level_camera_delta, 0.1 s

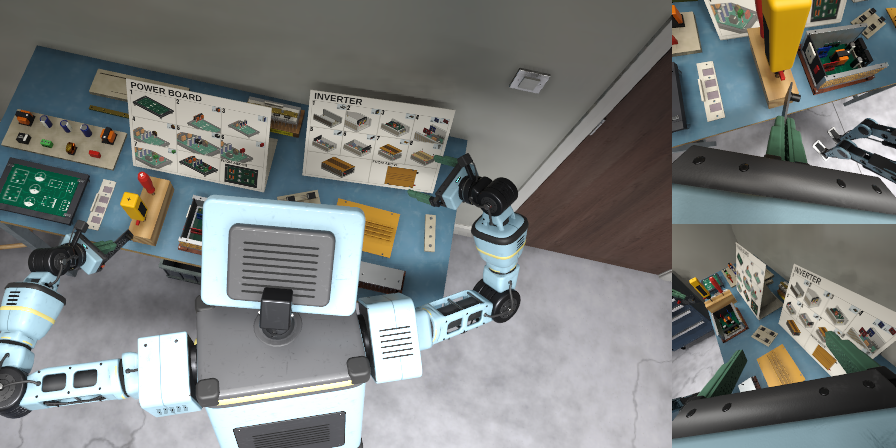R 311 1361 629, -66 57 49, 59 -1 80, 110. L -520 1580 499, 39 80 46, 76 0 -65, 2. Base. Camera 1738, 6 94 34, 100 -6 0

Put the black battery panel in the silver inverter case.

R500500500 L551500493500495499498 B500500500
